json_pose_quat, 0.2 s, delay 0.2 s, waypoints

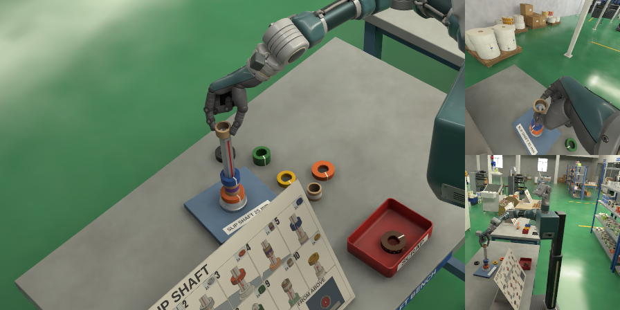R 560 34 264, -6 49 -87, 99 12 -1, 16, tips 15 26 124, 15 68 125, 7 45 62, -10 43 56, -22 42 51. Base. Camera -86 976 1396, 38 -57 -73, -87 -48 -8
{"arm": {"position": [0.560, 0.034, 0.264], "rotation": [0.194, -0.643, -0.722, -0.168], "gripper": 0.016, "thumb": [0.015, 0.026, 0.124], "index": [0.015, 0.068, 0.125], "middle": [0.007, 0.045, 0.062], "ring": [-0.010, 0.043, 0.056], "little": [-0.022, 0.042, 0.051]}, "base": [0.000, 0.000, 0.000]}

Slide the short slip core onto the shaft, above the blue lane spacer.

{"arm": {"position": [0.559, 0.033, 0.204], "rotation": [0.196, -0.644, -0.719, -0.171], "gripper": 0.001, "thumb": [0.016, 0.043, 0.120], "index": [0.017, 0.052, 0.121], "ring": [-0.010, 0.044, 0.055], "little": [-0.021, 0.041, 0.051]}}
